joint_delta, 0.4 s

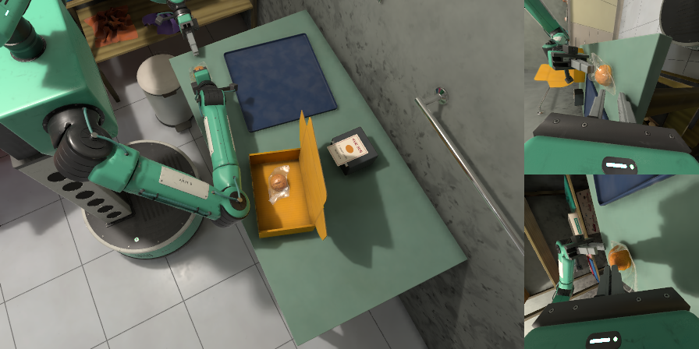R joints 48 31 -82 112 -112 28 72, 438 103 51, 5 89 -46, -3 -46 -89, 2. L joints 29 63 -57 102 135 -54 -6, 463 223 30, -5 -92 -38, 3 38 -92, 24. Torso joints 616. Base. Camera 305 -747 1187, 15 33 -93, 91 -41 0

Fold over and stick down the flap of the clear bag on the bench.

R497503498498503496492502 L488493508490521493478500 B500500500
